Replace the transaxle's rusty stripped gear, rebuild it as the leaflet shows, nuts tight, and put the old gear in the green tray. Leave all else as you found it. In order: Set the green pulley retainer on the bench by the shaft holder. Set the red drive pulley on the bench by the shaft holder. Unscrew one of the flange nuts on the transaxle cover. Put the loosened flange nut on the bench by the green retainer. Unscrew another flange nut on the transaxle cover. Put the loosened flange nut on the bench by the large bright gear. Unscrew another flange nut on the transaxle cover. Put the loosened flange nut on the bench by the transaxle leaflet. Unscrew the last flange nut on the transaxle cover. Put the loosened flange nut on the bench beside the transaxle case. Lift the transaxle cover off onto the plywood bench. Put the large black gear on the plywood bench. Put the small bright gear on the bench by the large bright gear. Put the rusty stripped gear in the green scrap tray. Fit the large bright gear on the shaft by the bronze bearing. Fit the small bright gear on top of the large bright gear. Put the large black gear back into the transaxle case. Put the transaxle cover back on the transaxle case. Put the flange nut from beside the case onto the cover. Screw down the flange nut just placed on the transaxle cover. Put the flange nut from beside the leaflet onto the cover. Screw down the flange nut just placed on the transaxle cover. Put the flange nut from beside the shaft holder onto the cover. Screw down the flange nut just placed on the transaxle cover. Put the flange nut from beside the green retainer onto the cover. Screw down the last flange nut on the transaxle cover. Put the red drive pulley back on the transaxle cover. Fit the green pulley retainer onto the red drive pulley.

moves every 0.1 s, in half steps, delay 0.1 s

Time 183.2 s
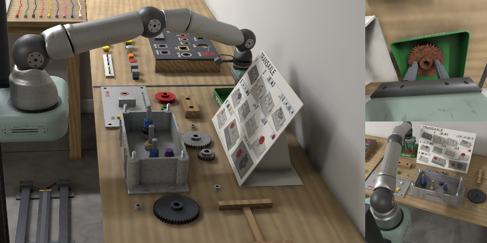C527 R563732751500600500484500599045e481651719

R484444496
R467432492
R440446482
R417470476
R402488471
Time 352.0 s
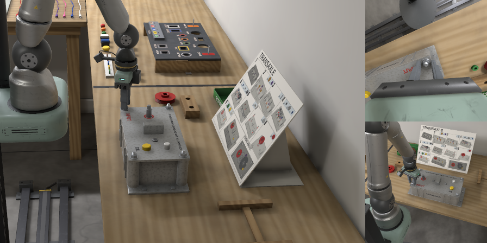C527 R465712685500600500503500600027e416577682

R500500500500386500500
R500500500500386500500
R500500500500388500500
R500500500500388500500
R500500500500386500500
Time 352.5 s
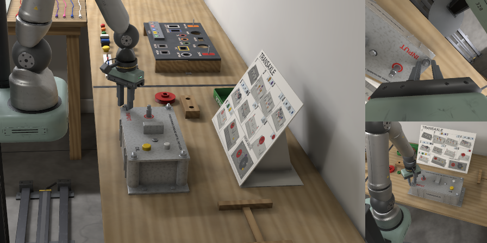C527 R465712685500600500418500557027e416577681

R500500500500386500500e503500487
R500500500500386500500
R500500500500386498500
R500500500500386498500
R500500500498394500500
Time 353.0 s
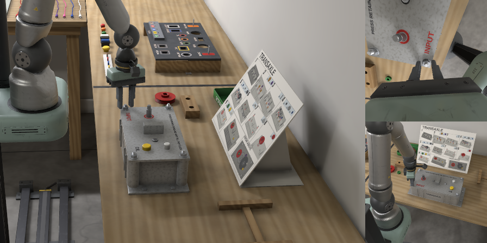C527 R465712685500600500411500454027e417577678

R500500500500436500500
R500500500500480500500
hold
R500500500500500500500
hold
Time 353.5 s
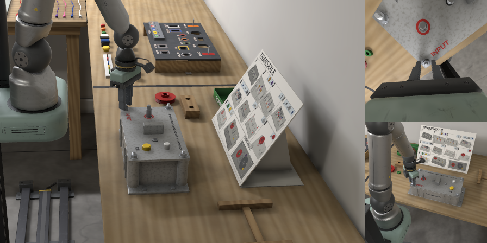C527 R465712685500600500455500411027e417577677

hold
R500502500500500500473
hold
R500500500
hold
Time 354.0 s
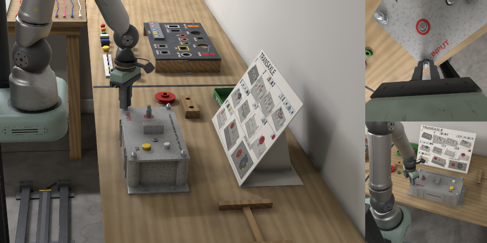C527 R465712685500600500455500411017e417577677

R500500500500508500500
R500500500500546500500
R500500500500588500500
R500500500500606500500
R500500500500608500500
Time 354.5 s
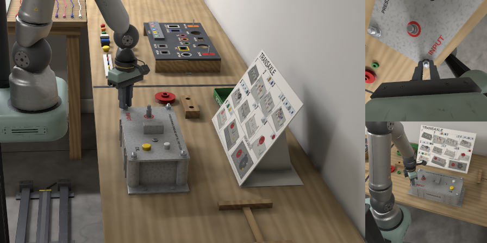C527 R465712685500600500434500425016e417577678

R500500500502608500500
R500500500502610500500
R500500500500610500500
R500500500500608500500
R500500500500610500500
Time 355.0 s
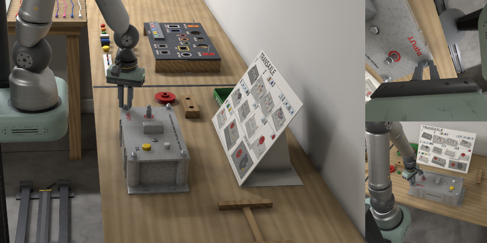C527 R465712685500600500404500529016e417577680

R500500500500610500500
R500500500502608500500
R500500500502608500500
R500500500500610500500
R500500500500610500500
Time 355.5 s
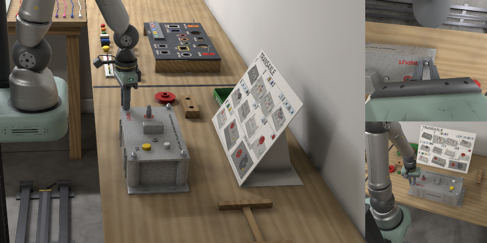C527 R465712685500600500477500597016e417577682

R500500500500608500500
R500500500502608500500
R500500500502610500500
R500500500500608500500
R500500500500610500500
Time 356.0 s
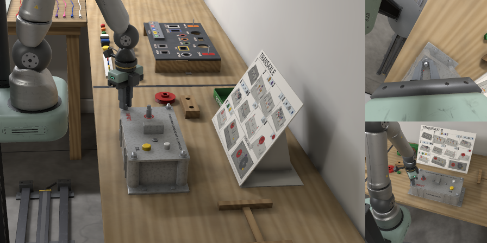C527 R465712685500600500573500568016e417577684

R500500500502604500500
R500500500502578500500
R500500500500550500500
R500500500500538500500
R500500500500536500500
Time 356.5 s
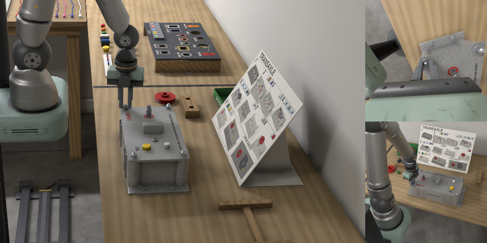C527 R465712685500600500600500494016e417577685

R500500500500538500500
R500500500500536500500
R500500500500524500500
hold
hold
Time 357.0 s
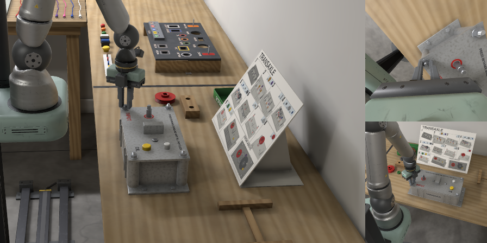C527 R465712685500600500594500467016e417577686

R500500500500506500515
hold
hold
hold
hold
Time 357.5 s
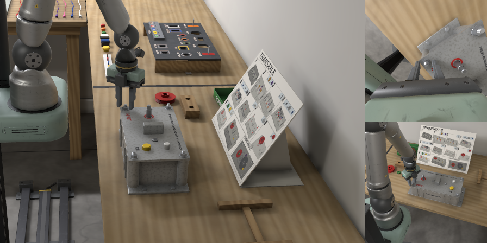C527 R465712685500600500593500464031e417577686

hold
R500486500500490500500
R501474504500480500514
R507476521500470500500
R519486543500460500500
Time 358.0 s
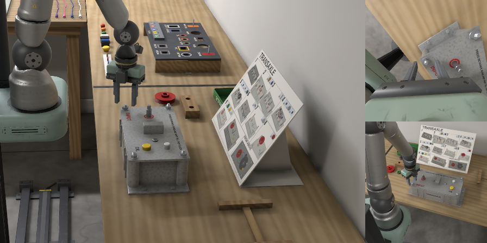C527 R465709686500600500596500473045e414576685

R531502566500446500500
R536516586500434500500
R541524595500428500500
R541528595500426500500
R540530593502426500500e564526531
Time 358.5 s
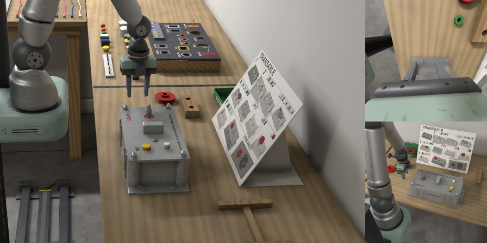C527 R475711707500600499595500532045e422579691

R540532593502426500500e565530529
R540532591502428500500
R538532594500426500500
R540532593500426500500
R540532591502428500500
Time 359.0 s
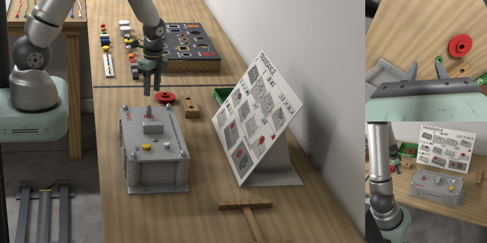C527 R484719730500600500556501583045e440588701

R540532591502428500500
R537532588500430498500
R531526573501442498500
R523518552502458500500
R513508526500478500500
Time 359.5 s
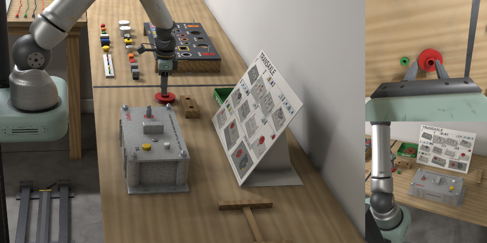C527 R495728756500600500490500599045e454601711

R504504509
R500500500
hold
hold
R500500500
R500504500
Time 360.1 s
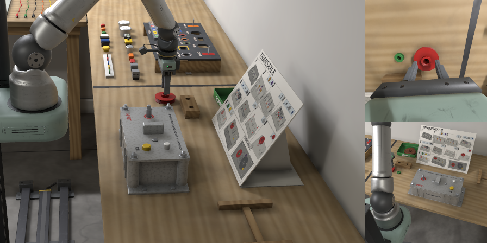C527 R496729758500600500484500599045e456603712

R500514500
R500518500
R502516500
R500512500502500500500
R500510500
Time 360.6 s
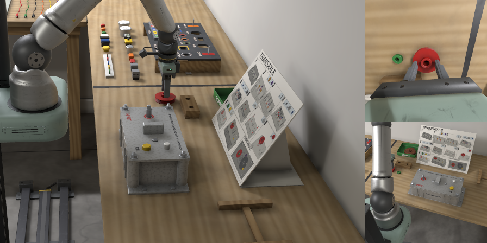C527 R496732758500600500484500599045e457605714

hold
R500502500
R500500500500500500460
R500500500500500500460
R500500500500500500460
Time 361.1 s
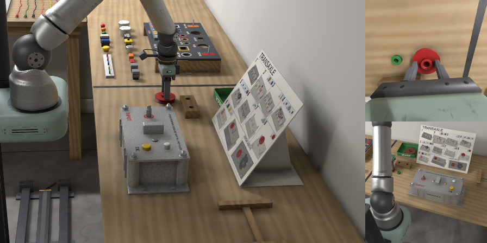C527 R496734758500600501484499599043e458606714

R500500500500500500490
R500500500500500500490
R500500500500500500490
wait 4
R500490500
R499478496
R497458478
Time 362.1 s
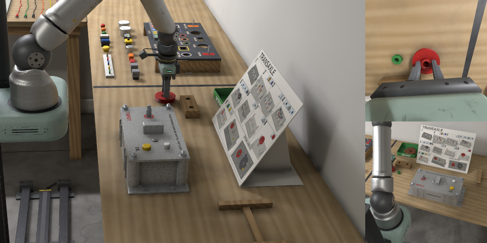C527 R496732758500600501484499599029e458605713

R493440456
R490438435
R488446420
R488452412
R487456408
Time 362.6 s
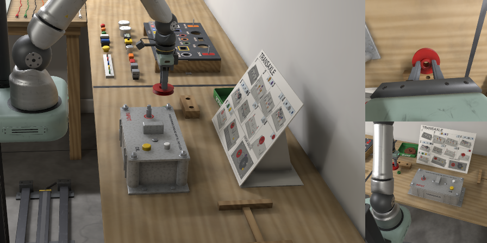C527 R494718742500600501484499599029e449594702

R487460408498500500500
R487464408e456468447
R485464409
R487464406
R487466406
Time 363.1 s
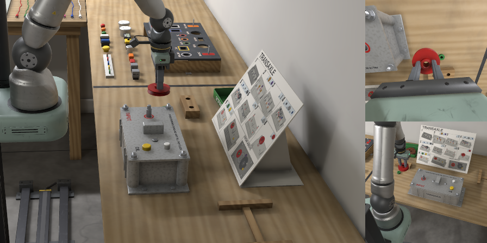C527 R490707716500600500484500599029e436584687

R486468404
R486468404
R486470404
R486474404
R488478410
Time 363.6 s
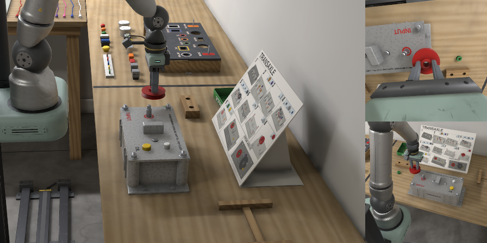C527 R486698689500600501484499599029e422578679

R490492426
R494506450
R496512474
R498510492
R500506500
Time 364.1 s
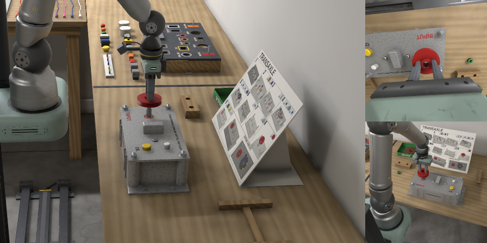C527 R484698675500600500484500599029e418577676

hold
hold
hold
R500510500
R500520500
R502530500
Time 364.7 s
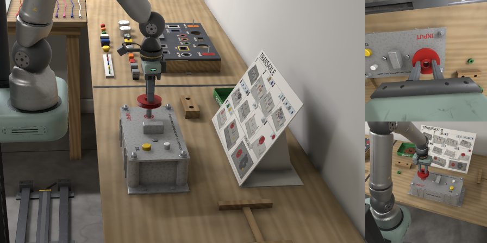C527 R484699675500600500484500599029e419578676

R500534500
R500534500
R500532500
R500522500
R500510500500500500516
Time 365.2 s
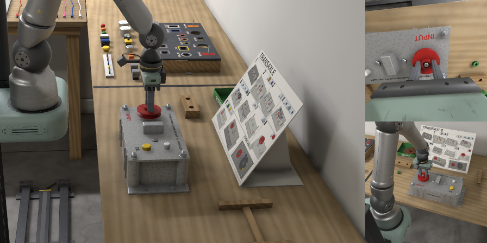C527 R484708675500600500484500599029e426580674

hold
hold
R500500500
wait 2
R500482500
R501466504
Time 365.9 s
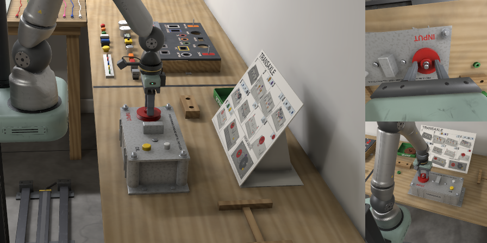C527 R484709675500600500484500599045e427580674

R503458520
R508464539
R513488567
R519518590
R521538600
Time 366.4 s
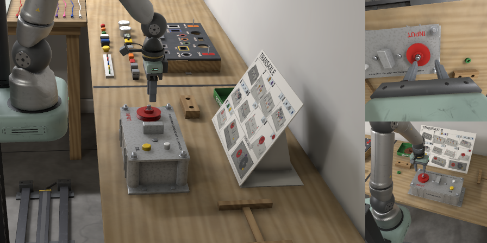C527 R486701684500600500484500599045e423578677

R521544598
R518544596
R518544596
R518544596e559534539
R520546596
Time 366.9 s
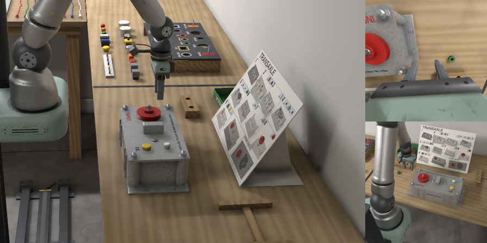C527 R491713711500600500484500599045e439585686

R519550592
R516554587
R512552565
R508546539
R504526516
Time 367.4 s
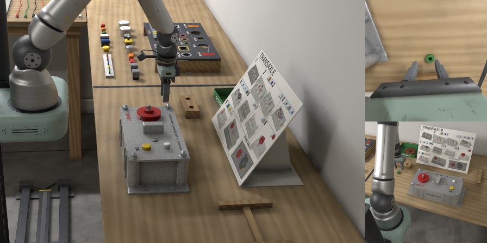C527 R496727735500600500484500599045e453597700

R501508504
hold
hold
R500514500
R500528500
